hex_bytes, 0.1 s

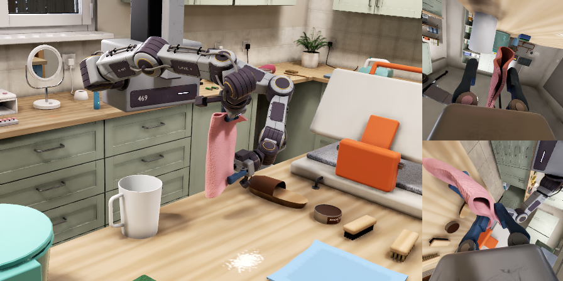R 65 347 1294, -9 63 77, -45 -72 54, 4. L 70 551 1358, -75 22 -63, 64 0 -77, 51. Base. Camera 671, 2 31 95, 100 -6 0

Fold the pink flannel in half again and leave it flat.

800800800800800800FE580D8037F47FF7FD80B4BD800800800
